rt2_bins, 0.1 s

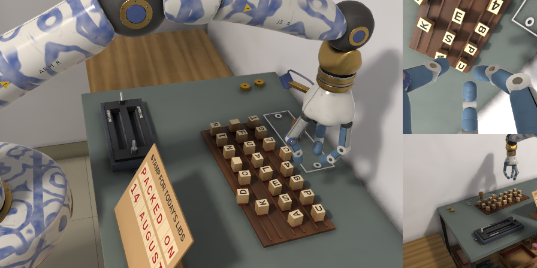R 672 -35 941, -1 1 -100, 100 2 -1, 26, tips 0 -36 147, 12 7 147, -12 7 147. Base. Camera 270 -631 1499, 23 76 -61, 96 -27 3

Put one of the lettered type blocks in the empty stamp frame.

0 131 129 116 128 128 128 207 128 128 128 128 128 128 128 128 128 128 128 128
